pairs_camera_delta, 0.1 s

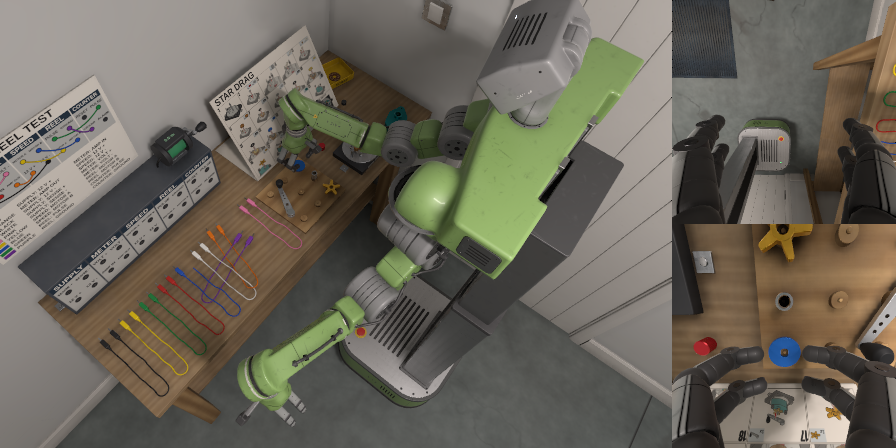R -121 -204 1524, -4 47 88, -60 69 -39, 37, tips 19 -27 131, 18 26 130, -18 26 130, -18 -26 130. L -146 392 1096, -5 46 89, -79 -57 25, 126, tips 18 74 147, 18 -74 147, -18 -74 147, -18 74 147. Base. Camera 1309, 4 -47 -88

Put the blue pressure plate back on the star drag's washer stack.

R: position x=-1 y=+6 z=+12 rotation rx=-0.1 ry=-0.1 rz=+0.5 grip=+1 thumb thumb_x=+0 thumb_y=+0 thumb_z=+0 index index_x=+0 index_y=+1 index_z=+1 middle middle_x=+0 middle_y=+0 middle_z=+0 ring ring_x=+0 ring_y=+0 ring_z=+1 | L: position x=+0 y=+0 z=+0
